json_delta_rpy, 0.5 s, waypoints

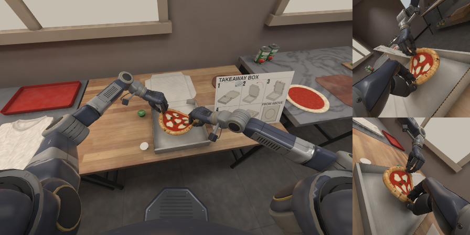R 460 -85 112, 19 23 -95, 62 73 30, 5, tips 15 35 124, 21 55 126, 4 56 126, -13 56 121, -28 49 109. L 538 77 112, -6 -29 -95, 19 94 -30, 3, tips 15 -36 125, 22 -54 127, 4 -54 127, -12 -48 121, -28 -48 109. Base. Head 0 54. Camera 108 0 649, 59 0 -81, 0 -100 0

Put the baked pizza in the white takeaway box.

{"right": {"position": {"x": -10.3, "y": -3.4, "z": -48.0}, "rotation": {"roll": -3.0, "pitch": 2.5, "yaw": 0.1}, "grip": 0.00, "thumb": {"thumb_x": 1.3, "thumb_y": 9.5, "thumb_z": -2.7}, "index": {"index_x": -0.1, "index_y": -6.5, "index_z": -2.1}, "middle": {"middle_x": -0.4, "middle_y": -4.6, "middle_z": -2.2}, "ring": {"ring_x": 0.2, "ring_y": 0.0, "ring_z": 0.3}, "little": {"little_x": 0.1, "little_y": 0.4, "little_z": 0.0}}, "left": {"position": {"x": -9.0, "y": -0.1, "z": -47.4}, "rotation": {"roll": 4.0, "pitch": -1.2, "yaw": 0.2}, "grip": 0.00, "thumb": {"thumb_x": 1.0, "thumb_y": -11.9, "thumb_z": -3.4}, "index": {"index_x": -0.9, "index_y": 8.2, "index_z": -2.8}, "middle": {"middle_x": 0.3, "middle_y": 4.0, "middle_z": -2.3}, "ring": {"ring_x": -0.4, "ring_y": -0.3, "ring_z": 0.2}, "little": {"little_x": 0.1, "little_y": 0.0, "little_z": 0.0}}, "base": {"forward": -0.1, "left": 0.0, "turn_left": 0.0}}
